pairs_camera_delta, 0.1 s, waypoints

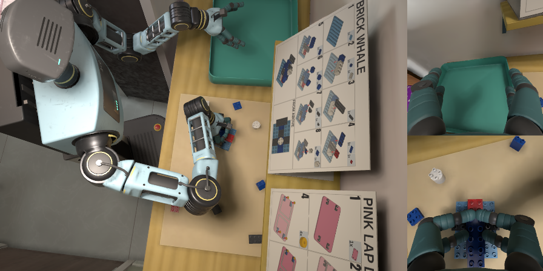R 82 -5 1116, 48 39 79, -39 90 -21, 0, tips 19 -6 109, 19 7 109, -19 19 108, -19 -18 108. L 120 -384 982, 87 -6 49, 4 100 6, 112, tips 19 66 131, 19 -66 131, -19 -66 131, -19 66 131. Base. Camera 1147, -1 -23 -97

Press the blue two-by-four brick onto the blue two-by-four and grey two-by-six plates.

R: position x=+0 y=+3 z=+12 rotation rx=-0.4 ry=+0.7 rz=-0.7 thumb thumb_x=+0 thumb_y=+1 thumb_z=+0 index index_x=+0 index_y=-2 index_z=-1 middle middle_x=+0 middle_y=-4 middle_z=+0 ring ring_x=+0 ring_y=+4 ring_z=+0 | L: position x=+1 y=+0 z=+0 rotation rx=+0.0 ry=-0.1 rz=+0.0 | base forward=+0 left=+0 turn_left=+0.0
